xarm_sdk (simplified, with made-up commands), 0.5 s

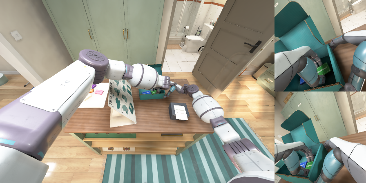R 741 -228 886, -7 86 -50, 100 8 -1, 119, tips 21 -22 146, 30 143 146, 6 141 147. L 729 -161 879, 3 1 -100, -95 -30 -3, 39, tips 22 -29 153, 30 -88 154, 6 -89 154. Base. Head 0 47. Camera 110 0 1546, 68 0 -73, 0 -100 0
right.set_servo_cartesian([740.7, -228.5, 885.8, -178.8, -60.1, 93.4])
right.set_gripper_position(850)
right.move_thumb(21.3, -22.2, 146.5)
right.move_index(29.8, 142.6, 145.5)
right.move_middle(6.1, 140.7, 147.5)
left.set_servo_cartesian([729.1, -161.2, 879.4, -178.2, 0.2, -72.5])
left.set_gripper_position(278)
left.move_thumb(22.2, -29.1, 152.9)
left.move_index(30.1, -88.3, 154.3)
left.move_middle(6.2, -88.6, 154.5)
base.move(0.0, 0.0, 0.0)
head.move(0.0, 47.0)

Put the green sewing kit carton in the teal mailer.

right.set_servo_cartesian([740.6, -228.5, 886.7, -178.8, -60.1, 93.4])
right.move_thumb(22.6, -13.7, 149.4)
right.move_index(29.7, 137.7, 147.7)
right.move_middle(4.9, 136.8, 148.5)
left.set_servo_cartesian([729.2, -160.6, 873.3, -178.0, 0.0, -72.5])
left.set_gripper_position(306)
left.move_thumb(22.1, -26.6, 153.1)
left.move_index(30.1, -90.4, 154.4)
left.move_middle(6.1, -90.7, 154.7)
base.move(-0.1, 0.0, 0.0)
